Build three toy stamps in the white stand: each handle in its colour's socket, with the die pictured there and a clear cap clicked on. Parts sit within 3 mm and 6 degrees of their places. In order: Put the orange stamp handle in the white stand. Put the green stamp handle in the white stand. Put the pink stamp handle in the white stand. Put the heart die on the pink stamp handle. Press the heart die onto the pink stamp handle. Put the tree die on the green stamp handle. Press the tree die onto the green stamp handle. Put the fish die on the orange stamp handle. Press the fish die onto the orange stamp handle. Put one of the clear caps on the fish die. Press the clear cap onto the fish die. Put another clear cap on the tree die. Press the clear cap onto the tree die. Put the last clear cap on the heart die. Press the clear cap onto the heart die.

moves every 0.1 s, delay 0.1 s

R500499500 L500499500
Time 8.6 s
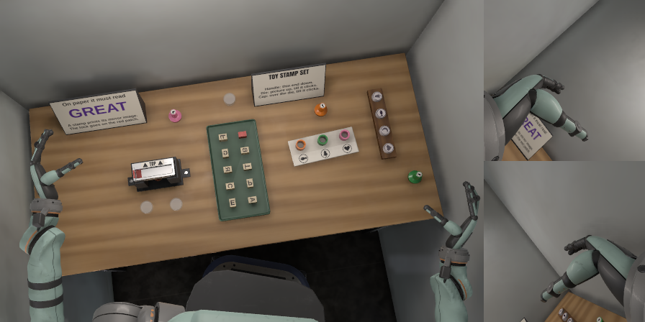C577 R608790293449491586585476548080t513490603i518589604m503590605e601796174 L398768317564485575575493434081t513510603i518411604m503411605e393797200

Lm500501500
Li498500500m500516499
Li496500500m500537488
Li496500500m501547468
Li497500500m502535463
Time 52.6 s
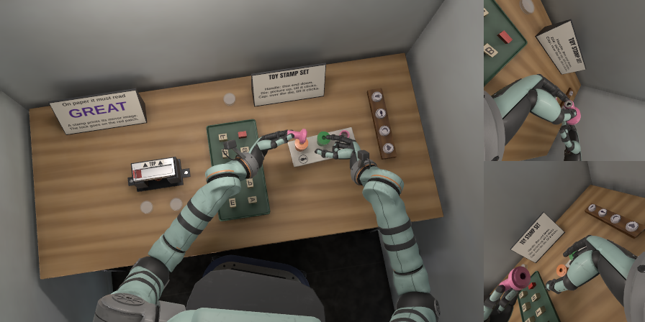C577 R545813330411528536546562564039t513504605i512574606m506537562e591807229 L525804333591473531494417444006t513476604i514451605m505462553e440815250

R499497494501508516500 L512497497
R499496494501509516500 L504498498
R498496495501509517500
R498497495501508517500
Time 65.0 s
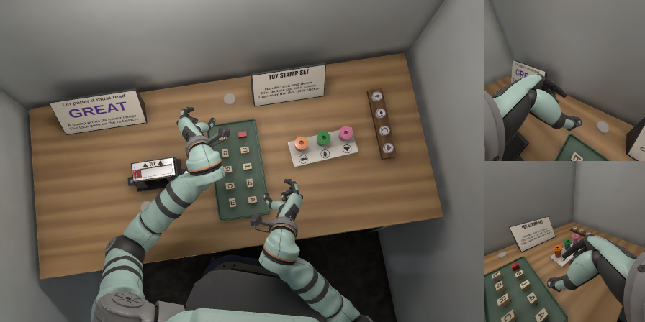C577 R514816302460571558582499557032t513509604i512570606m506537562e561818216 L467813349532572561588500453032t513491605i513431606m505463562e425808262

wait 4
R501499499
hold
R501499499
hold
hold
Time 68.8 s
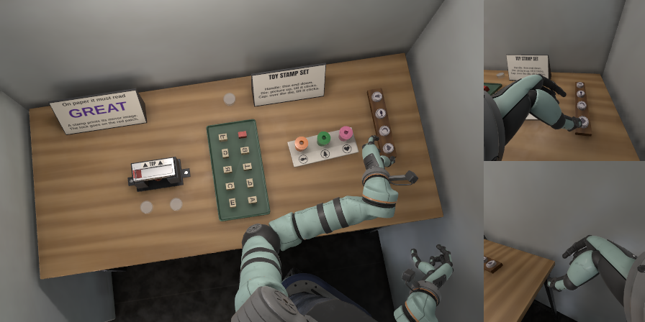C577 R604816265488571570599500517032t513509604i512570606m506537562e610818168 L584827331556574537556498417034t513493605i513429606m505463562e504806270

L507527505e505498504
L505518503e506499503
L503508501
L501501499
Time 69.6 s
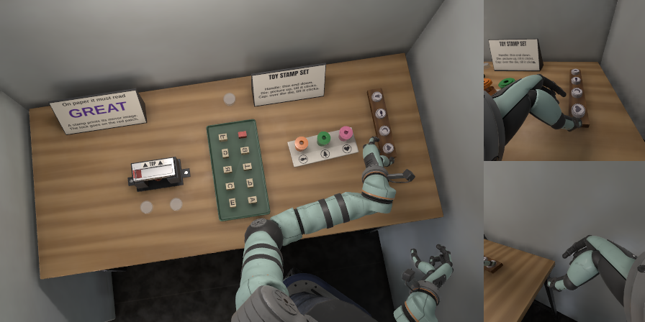C577 R604816265488571570599500517032t513509604i512570606m506537562e610818168 L587839333557575534555497416034t513493605i513429606m505463562e507806271

L508507504t500495500
L508507504t500495500i500503500
L506506503t500496500i500504500
L504503502t500496500i500505500
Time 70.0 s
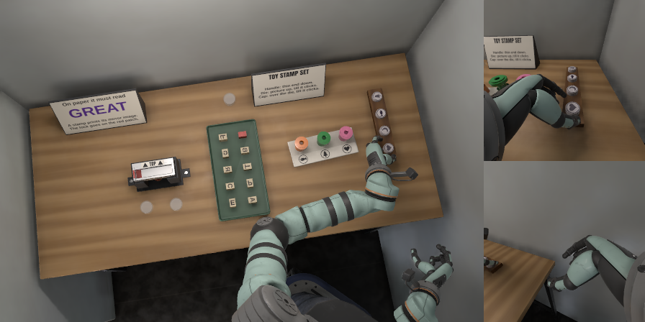C577 R604816265488571570599500517032t513509604i512570606m506537562e610818168 L591843335557575534555497416027t513488605i513432606m505463562e510805272

L502501500t500496500i500505500
L500500499t500496500i500506500
Lt500496500i500507500e503503495
L500501499t500496500i500507500
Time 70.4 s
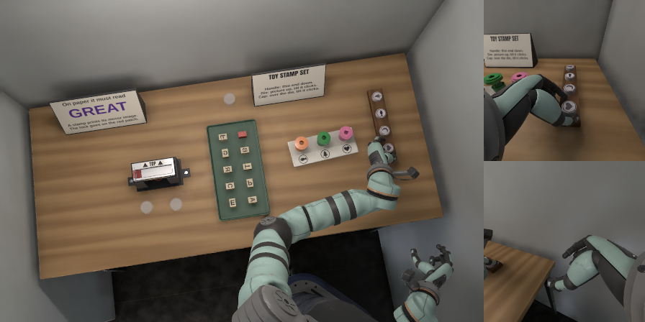C577 R604816265488571570599500517032t513509604i512570606m506537562e610818168 L592844336557574535555497416020t513483605i513437606m505463562e511805271

Lt500496500i500508499
Lt500499500i500509499
Lt500501500
L500500499t500497499i500503499
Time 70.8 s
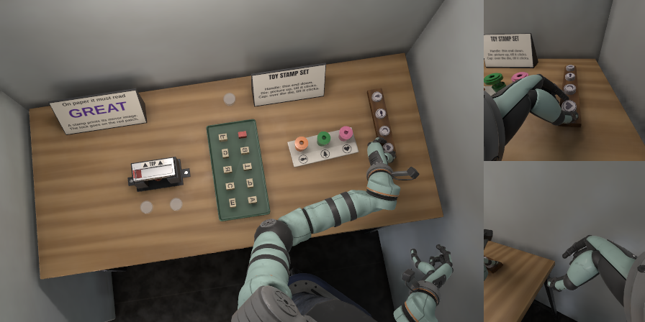C577 R604816265488571570599500517032t513509604i512570606m506537562e610818168 L591844336557574535555498416015t513481605i513443606m505463562e512806271

L500498498t500492498i500506498m500500499
L500496498t501487497i501509497m500500497
L500492499t500491498i501508498
L499487499t500494499i500505499m500500497
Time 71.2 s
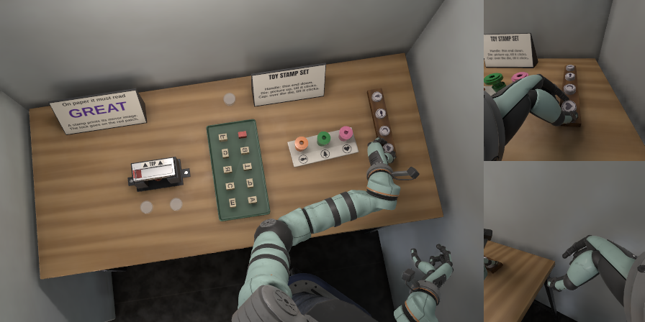C577 R604816265488571570599500517032t513509604i512570606m506537562e610818168 L592843335557575534555497416013t513480604i513444605m505463560e511806271

L498481500t500496499i500504499m500500497
L493477501i500504499
L480477505
L466479509
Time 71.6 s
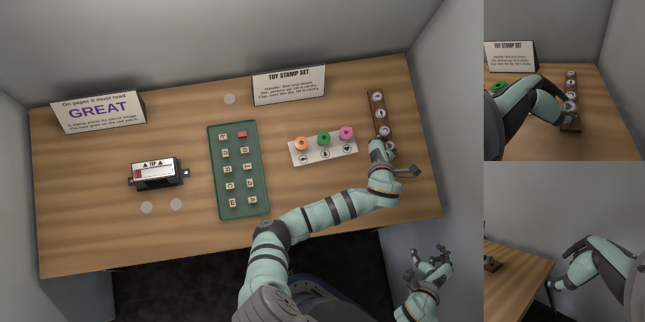C577 R604816265488571570599500517032t513509604i512570606m506537562e610818168 L589835336557575534554497416014t513480604i513444605m506463557e507806271

L458481511t500494499i501505499
L456483512t500493499i501506499m500500499e463493504
L458486511t500492499i501507499e463491505
L462491510t500496499i500504499e468491502
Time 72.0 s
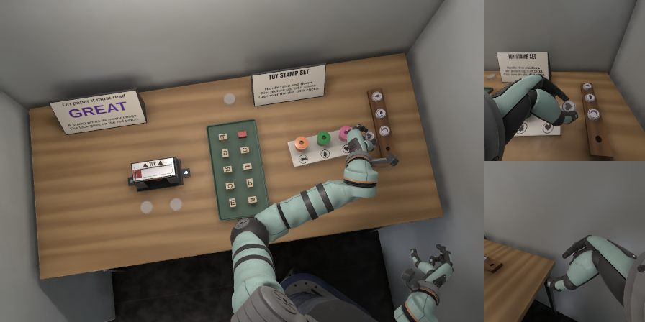C577 R604816265488571570599500517032t513509604i512570606m506537562e610818168 L571828342557574534554497416014t513480604i513444605m506463556e491803272

L475503506500500501500
L490511502
L497509500i501504499m500500501
hold
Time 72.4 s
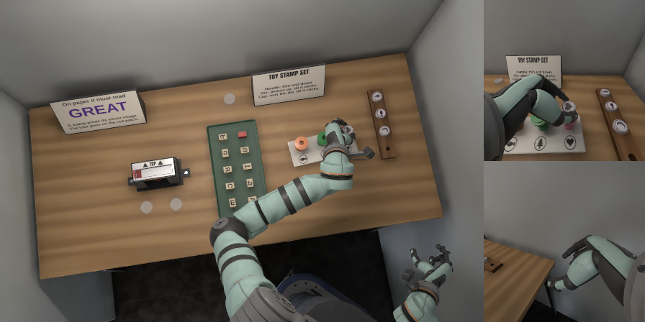C577 R604816265488571570599500517032t513509604i512570606m506537562e610818168 L562830344557575534554497416014t512480604i512444605m506463556e486802272

hold
hold
L501500499500500498500
L501501500499500497500
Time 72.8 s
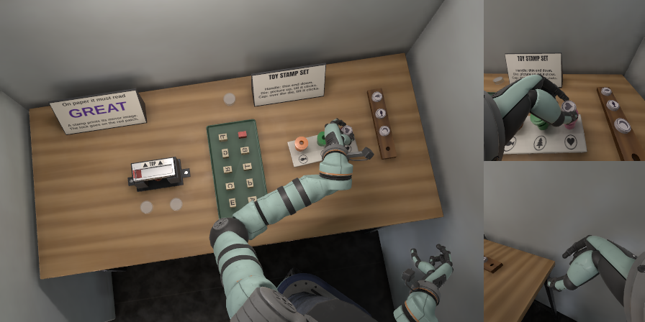C577 R604816265488571570599500517032t513509604i512570606m506537562e610818168 L562831344557575534554497416014t512480604i513444605m506463557e486802272

L501502500499500498500
L501503499
L500505499
L500504499
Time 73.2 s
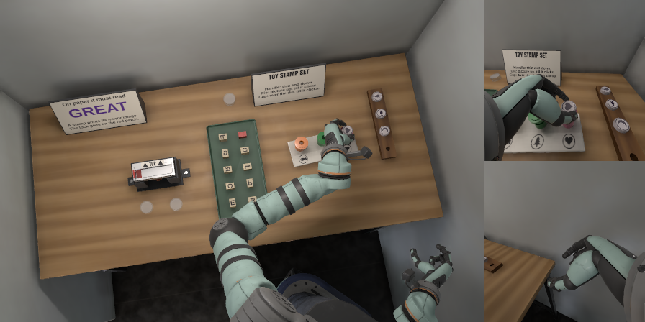C577 R604816265488571570599500517032t513509604i512570606m506537562e610818168 L562833345559574533554495416014t512480604i513444605m506463557e486803271

L500502498
hold
hold
hold
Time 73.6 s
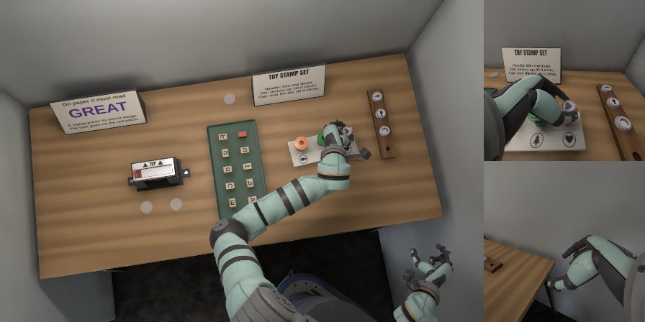C577 R604816265488571570599500517032t513509604i512570606m506537562e610818168 L562834345559574533554495416014t513480604i513444605m506463557e486803271

L500498499t500498500i500502500
L500497499t499500500i500501500
Lt500501500i500499500
Lt500502500i500498500
Lt500502500i500497500
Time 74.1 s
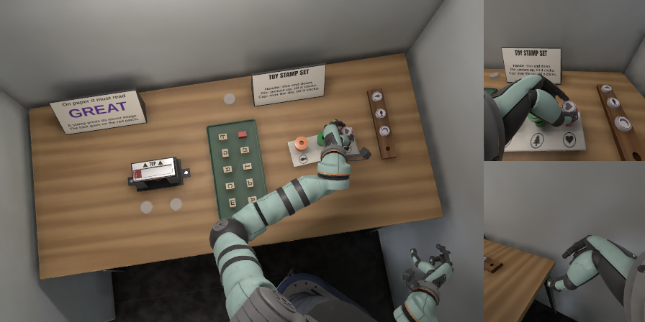C577 R604816265488571570599500517032t513509604i512570606m506537562e610818168 L562834345559574533554495416016t512482604i513442606m506463557e486803271

Lt500503500i500497500
L501497499t500502500i500496500m500500502
L501496499m500500504
L502490496m500500504
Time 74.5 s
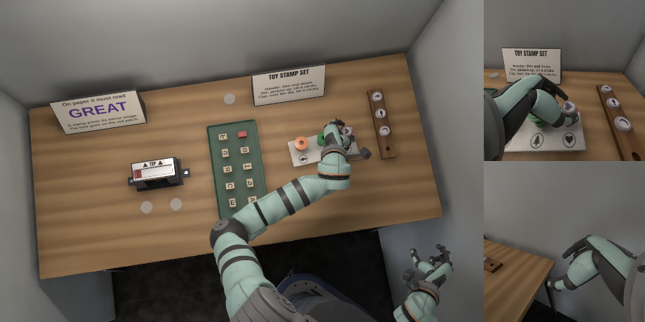C577 R604816265488571570599500517032t513509604i512570606m506537562e610818168 L562833345559574533554495416021t512484604i513438606m506463559e486803271

L504486492i500499500m500500503
L506492487e502502498
L507500485m500500501
L505505489
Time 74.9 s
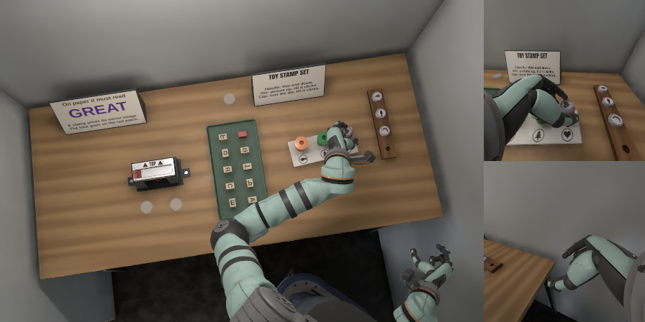C577 R604816265488571570599500517032t513509604i512570606m506537562e610818168 L564831340559574533554495416021t512484604i513437606m506463562e487804270

L501509495
L499511498
L499514499i498499500
L500514499
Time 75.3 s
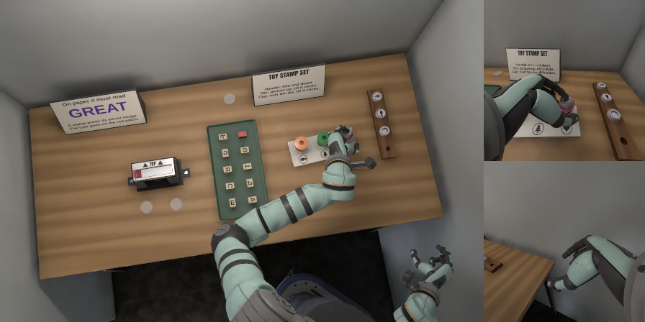C577 R604816265488571570599500517032t513509604i512570606m506537562e610818168 L564832339559573535554496416021t512484604i516438605m506463562e486805268

Li496498500
Li495499500
L501511501i494499500
L502505501
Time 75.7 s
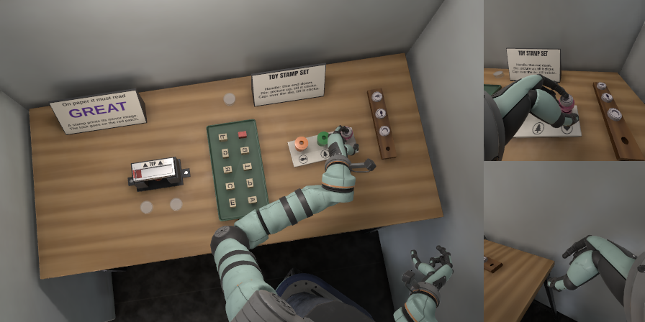C577 R604816265488571570599500517032t513509604i512570606m506537562e610818168 L564833339559573536554497416022t512484604i516437605m506463562e486805268

L502497501i493500500
L497489498e496498502
L492481495i496501500e491497501
L490480494i500501500e491497499
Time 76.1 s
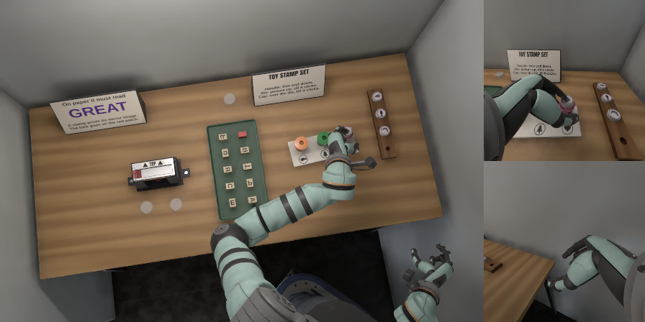C577 R604817266488571569599500517032t513509604i512570606m506537562e610818168 L563828338559574534554495416022t512484604i511436605m506463562e485804269

L491485493i501501500e493498498
L496491495e496499499
hold
hold
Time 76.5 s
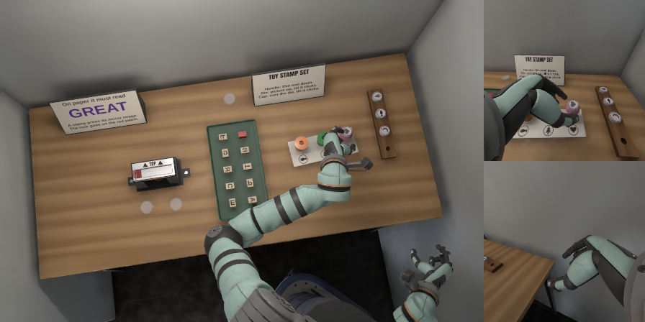C577 R604816265488571570599500517032t513509604i512570606m506537562e610818168 L561825337559574533554495416022t512484604i512437605m506463562e483804268

hold
L503491504500499500500t500503501i500497500
L507486511501498500500t500509501i500492500
L516496524501497500500t501508500
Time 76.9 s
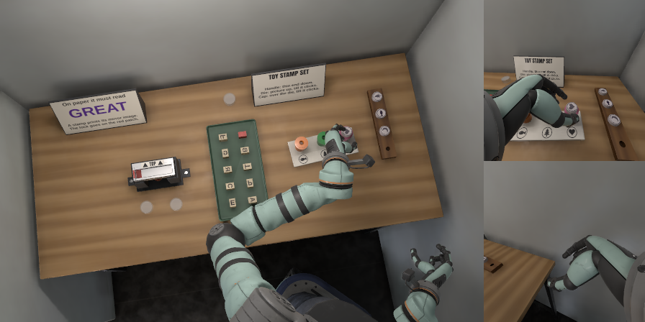C577 R604816265488571570599500517032t513509604i512570606m506537562e610818168 L562822340558573534555495417026t512488605i512434606m506463562e486804270

L524509536501496500500e533493522
L527516542501495501500e538489525
L527517542501495501500t500501500e542486524
L526518540502495500500e544484521
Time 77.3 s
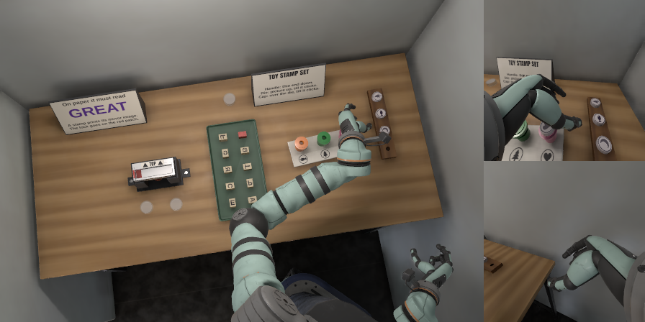C577 R604816266488571570599500517032t513509604i512570606m506537562e610818168 L573829357555574539561496421034t513493604i512429605m506463562e502799280

L524518536502496500500e545483518
L518519524e537486512
L511518512501499500500e525491506
L505510504
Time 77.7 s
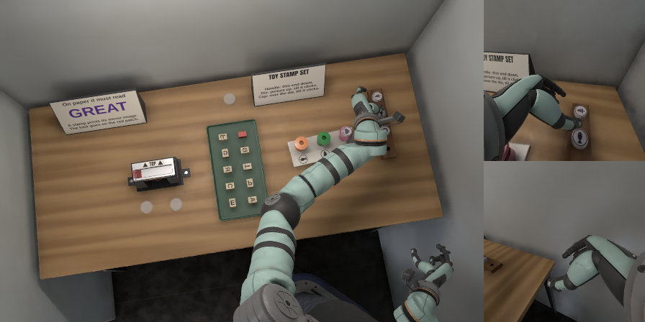C577 R604816265488571570599500517032t513509604i512570606m506537562e610818168 L582838369554573542564497423034t513493605i512429605m506463562e517794285

hold
hold
hold
hold
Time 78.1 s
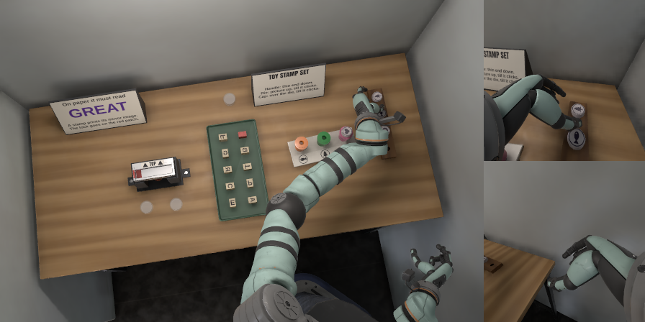C577 R604816265488571570599500517032t513509604i512570606m506537562e610818168 L582839369554573543564497423034t513493605i512429605m506463562e518793285

L503502502t500495500i501504500
L506506504499500501500
L507508504t500495500i500505500
L507507504500500500500t500496500i500505500
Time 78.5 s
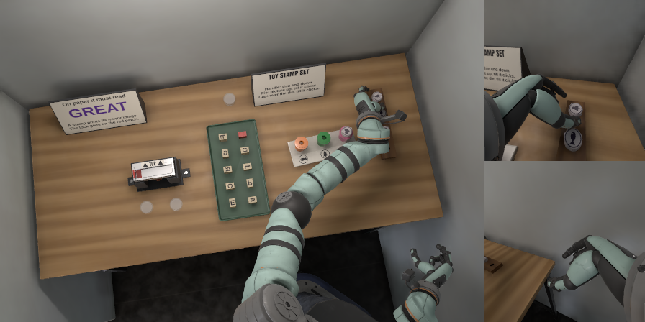C577 R604816265488571570599500517032t513509604i512570606m506537562e610818168 L584842371553574542564497423028t513489605i513433605m506463562e523791285

L506505504t500496500i500505500
L504503502t500496500i500505500
L501501500t500496500i500505500
L500500499t500496500i500505500
